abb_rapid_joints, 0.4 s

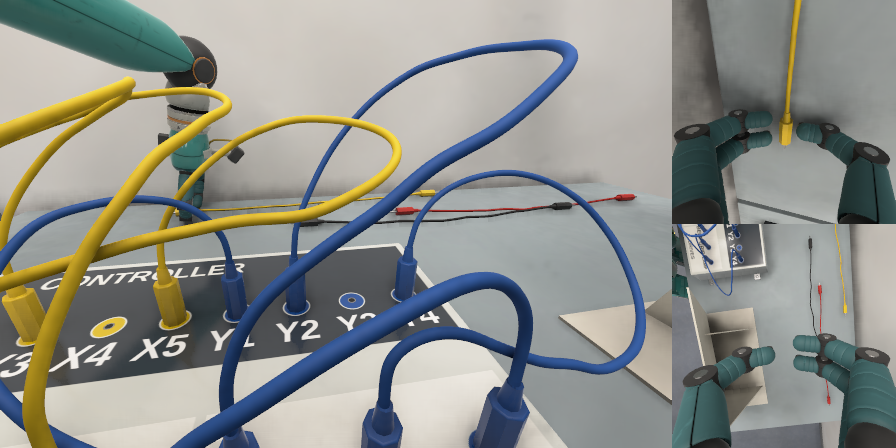R joints 121 77 -67 71 119 -108 26, 532 -293 1149, -1 31 -95, 99 10 2, 17, tips 0 -17 129, 12 17 130, -12 17 130. L joints 105 44 -94 52 90 -77 52, 666 261 804, 7 23 -97, -94 -31 -14, 23, tips 0 21 129, 12 -19 130, -12 -19 130. Torso joints 416. Base. Head 0 23. Camera 193 0 983, 92 0 -39, 0 -100 0
T_ROB_R: MoveAbsJ [121.4,77.0,-66.7,71.4,118.9,-107.8,26.2], vmax, fine, tool0;
T_ROB_R: g_MoveTo 17.1;
T_ROB_R: Set_thumb [0.0,-17.4,129.3];
T_ROB_R: Set_index [11.5,16.8,130.2];
T_ROB_R: Set_middle [-11.5,16.7,130.2];
T_ROB_L: MoveAbsJ [105.2,43.5,-93.8,52.5,89.6,-76.9,52.3], vmax, fine, tool0;
T_ROB_L: g_MoveTo 23.0;
T_ROB_L: Set_thumb [0.0,20.9,129.1];
T_ROB_L: Set_index [11.5,-19.2,130.5];
T_ROB_L: Set_middle [-11.5,-19.2,130.3];
Set_torso [416.3];
Set_base [0.0,0.0,0.0];
Set_head [0.0,23.0];

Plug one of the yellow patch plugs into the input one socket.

T_ROB_R: MoveAbsJ [121.4,77.0,-66.7,71.3,118.9,-107.8,26.2], vmax, fine, tool0;
T_ROB_R: g_MoveTo 17.2;
T_ROB_R: Set_index [11.5,17.4,130.5];
T_ROB_R: Set_middle [-11.5,16.8,130.1];
T_ROB_L: MoveAbsJ [104.7,43.8,-93.8,52.5,89.3,-76.4,52.0], vmax, fine, tool0;
T_ROB_L: g_MoveTo 23.2;
T_ROB_L: Set_thumb [0.0,20.6,129.1];
T_ROB_L: Set_index [11.5,-20.0,130.4];
T_ROB_L: Set_middle [-11.5,-19.7,130.4];
Set_base [-0.2,0.1,0.0];
